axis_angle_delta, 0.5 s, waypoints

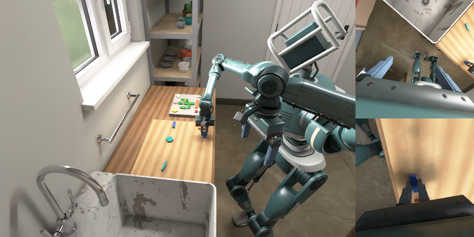R 299 -331 34, 0 0 -100, 96 -26 0, 16. L 381 239 451, 0 0 -100, 0 -100 0, 110. Base. Camera 713 625 887, -20 -79 -58, -96 27 -3

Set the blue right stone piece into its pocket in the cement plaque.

right position: -2.0 -3.6 4.0; gripper: 0.0
left position: 0.0 0.0 0.0
base: 0.0 0.0 0.0
